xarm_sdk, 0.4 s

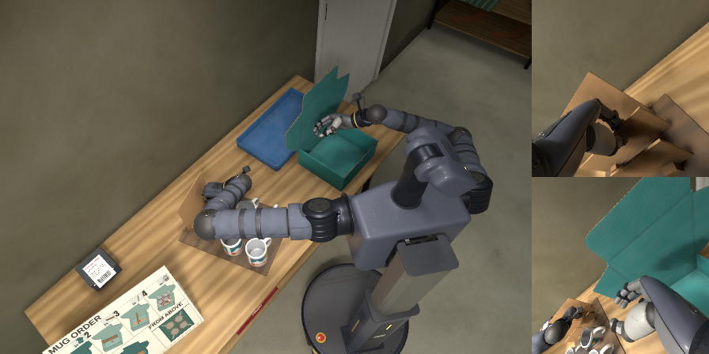R 498 111 314, -32 88 -36, 91 17 -38, 24, tips 15 27 124, 24 66 125, 6 66 125, -10 40 66, -22 40 59. L 418 572 91, -11 31 -94, -53 -82 -21, 0, tips 15 -40 124, 23 -53 125, 7 -54 126, -10 -40 62, -21 -40 56. Base. Camera -395 408 1451, 54 -5 -84, -17 -98 -6
right.set_servo_cartesian([498.4, 111.0, 314.4, -132.9, -58.4, 58.1])
right.set_gripper_position(214)
right.move_thumb(14.6, 27.1, 124.1)
right.move_index(24.0, 66.2, 124.9)
right.move_middle(5.9, 66.4, 125.4)
right.move_ring(-10.1, 40.4, 66.4)
right.move_little(-21.6, 39.5, 59.1)
left.set_servo_cartesian([418.3, 571.8, 90.9, -167.4, 14.7, -29.9])
left.set_gripper_position(0)
left.move_thumb(14.6, -40.3, 124.1)
left.move_index(22.9, -53.3, 124.8)
left.move_middle(6.6, -53.7, 125.6)
left.move_ring(-9.9, -40.2, 61.5)
left.move_little(-20.9, -39.5, 55.5)
base.move(0.0, 0.0, 0.0)

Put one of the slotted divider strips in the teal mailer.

right.set_servo_cartesian([498.2, 110.9, 314.5, -132.9, -58.4, 58.1])
right.set_gripper_position(216)
right.move_thumb(14.7, 26.9, 124.2)
right.move_index(24.0, 66.3, 124.9)
right.move_middle(5.9, 66.5, 125.4)
right.move_ring(-10.1, 40.4, 66.6)
right.move_little(-20.9, 39.3, 58.4)
left.set_servo_cartesian([418.7, 569.6, 152.1, -168.4, 12.8, -31.1])
left.move_thumb(16.8, -56.9, 117.8)
left.move_index(21.6, -46.9, 122.2)
left.move_middle(5.7, -43.8, 120.5)
left.move_ring(-9.9, -41.3, 57.3)
left.move_little(-21.0, -40.5, 52.5)
